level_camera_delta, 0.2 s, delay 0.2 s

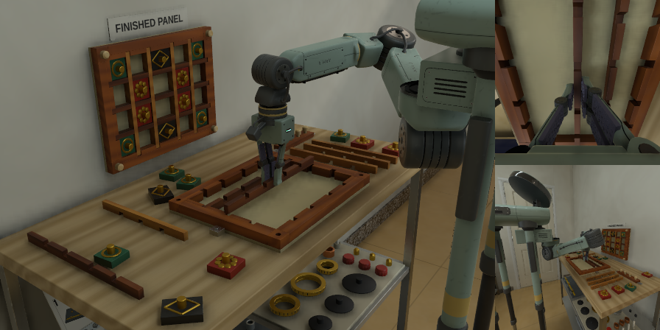R 45 492 1132, 0 100 1, -79 -1 62, 11. Base. Camera 548, -1 38 93, 100 3 0

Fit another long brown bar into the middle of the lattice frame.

R500511500500500500489 B500500500
